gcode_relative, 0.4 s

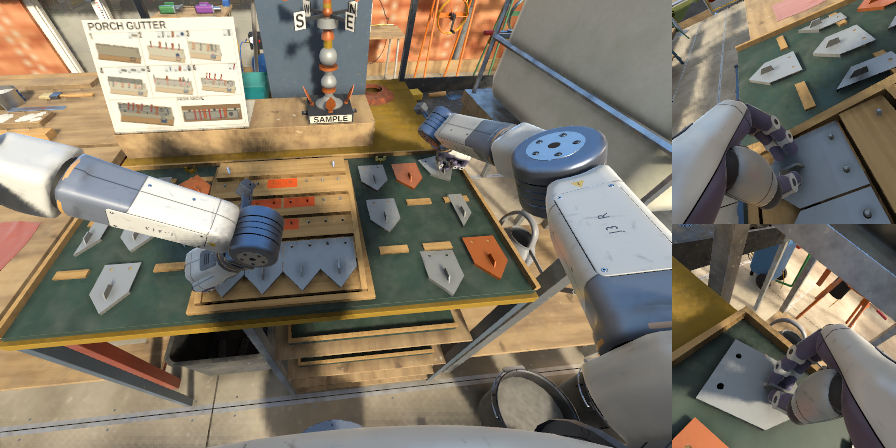R 778 -390 42, 20 0 -98, 27 -96 6, 3, tips 15 38 124, 24 55 126, 7 56 125, -10 40 66, -22 39 59. L 439 207 72, 30 8 -95, 10 -99 -5, 17, tips 15 -31 124, 25 -62 126, 6 -64 125, -10 -42 58, -22 -40 53. Base. Camera 128 -6 558, 65 -5 -76, -8 -100 0

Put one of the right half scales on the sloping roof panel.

T1 G91 G1 X0.0 Y0.0 Z0.0 A0.0 B0.0 C0.0 S0.0
T1 M100 (thumb) 0.1 4.1 -1.4
T1 M100 (index) -0.5 -2.9 -1.3
T1 M100 (middle) 0.1 -1.7 -0.8
T2 G91 G1 X44.7 Y40.6 Z31.9 A0.2 B2.5 C-1.3 S20.3
T2 M100 (thumb) 0.0 -1.5 -0.2
T2 M100 (middle) 0.0 2.6 0.8
T2 M100 (ring) 0.2 -2.2 5.4
T2 M100 (little) -0.2 -0.6 3.6
